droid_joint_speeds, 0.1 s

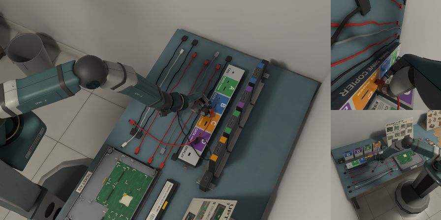R joints 51 74 79 -29 -70, 481 -572 57, -10 -78 -61, 99 -4 -12, 1, tips 15 35 124, 17 58 125, 6 44 63. Torso joints 768. Base. Camera -166 -757 1431, 39 23 -89, 38 -92 -7

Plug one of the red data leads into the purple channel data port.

[0.00, -0.04, 0.03, 0.01, 0.00, 1.00, 0.000, 0.000, 0.000, 0.000, 0.000, 0.000, 0.000, 0.000, 0.000, 0.000, 0.000, 0.000, 0.00]
